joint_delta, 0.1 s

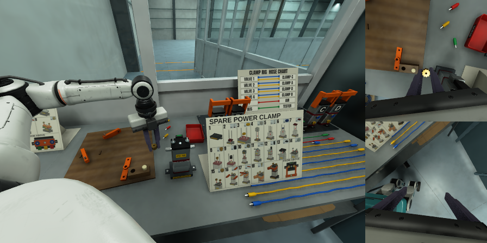R joints 144 76 -101 128 -52 113 -120, 260 -310 327, 0 0 -100, 0 -100 0, 128. L joints 110 79 -110 117 93 -88 103, 377 373 134, 0 -1 -100, 91 -42 0, 23. Torso joints 376. Base. Head 36 36. Camera 141 52 541, 65 48 -59, 59 -81 0

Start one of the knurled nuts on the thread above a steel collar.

R501499501497501501500500 L559437527475567438612477 T499 B500500500 E500500
